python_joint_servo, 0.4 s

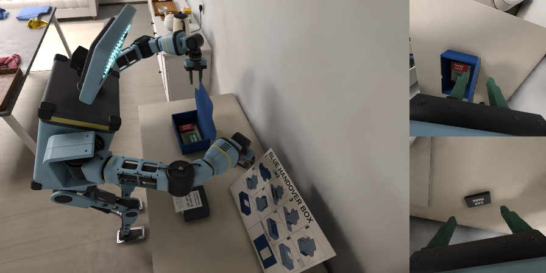R joints 113 27 -94 59 93 -59 -9, 716 -190 77, 31 25 -92, -64 77 -1, 94. L joints 123 41 -77 80 100 -100 -45, 577 247 247, -2 -18 -98, 100 5 -3, 40. Torso joints 388. Base. Camera 335 -793 997, 19 63 -75, 97 -25 3
right.servo_j([1.980, 0.474, -1.648, 1.025, 1.625, -1.021, -0.159])
right.gripper.move(0.094)
left.servo_j([2.144, 0.718, -1.347, 1.402, 1.738, -1.752, -0.786])
left.gripper.move(0.040)
torso.move(0.388)
base.move(0.000, 0.000, 0.000)

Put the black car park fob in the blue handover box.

right.servo_j([1.951, 0.465, -1.647, 1.015, 1.607, -0.990, -0.157])
